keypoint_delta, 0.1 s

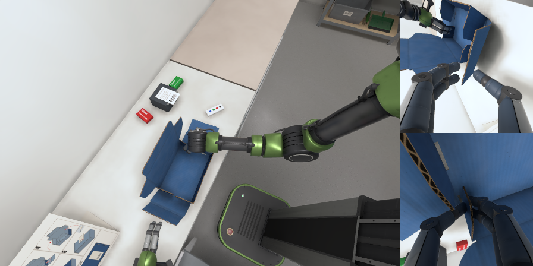R -89 862 327, -40 92 1, -50 -21 -84, 0, tips 0 -6 144, 12 8 146, -12 8 146. L -190 765 -30, 5 52 85, -10 85 -51, 22, tips 0 20 146, 12 -19 147, -12 -19 147. Base. Camera 903, -4 91 42, 100 4 0

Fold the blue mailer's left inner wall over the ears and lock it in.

R500504500501500500501500500t500516492i500482491m500483491 L514571484486481515487469511t500501500i500500500m500500500 B500500500
